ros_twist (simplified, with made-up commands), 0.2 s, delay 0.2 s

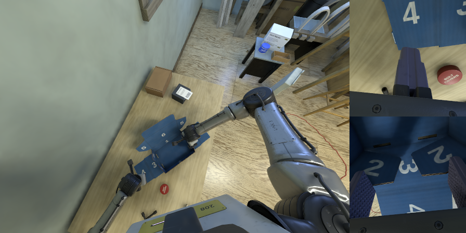R 327 -136 94, 1 0 -100, 94 34 1, 94. L 176 207 100, 1 2 -100, -3 -100 -2, 0. Base. Camera 214 -14 875, 35 -9 -93, -25 -97 0

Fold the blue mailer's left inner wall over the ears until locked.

right_twist: {linear: {x: 0.000, y: 0.000, z: 0.000}, angular: {x: 0.00, y: 0.00, z: 0.00}}
right_gripper: {position: 0.094}
left_twist: {linear: {x: 0.011, y: 0.073, z: -0.173}, angular: {x: 0.00, y: 0.01, z: 0.17}}
left_gripper: {position: 0.000}
cmd_vel: {linear: {x: 0.000, y: 0.000}, angular: {z: 0.00}}
